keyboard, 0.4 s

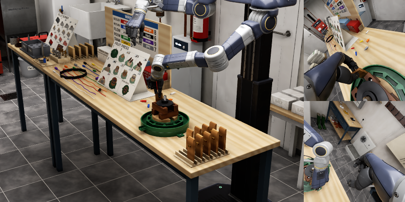R -75 546 2167, 0 100 0, -45 0 -89, 28, tips 15 17 125, 15 77 125, 6 44 74, -10 40 66, -21 39 60. L 28 827 2172, 6 100 3, 26 1 -97, 7, tips 15 -36 124, 23 -57 126, 6 -58 125, -10 -43 56, -22 -42 51. Base. Camera 979, 0 37 93, 100 1 0

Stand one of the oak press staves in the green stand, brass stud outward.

R> x1 L> d6 f9 w2 j3 x7
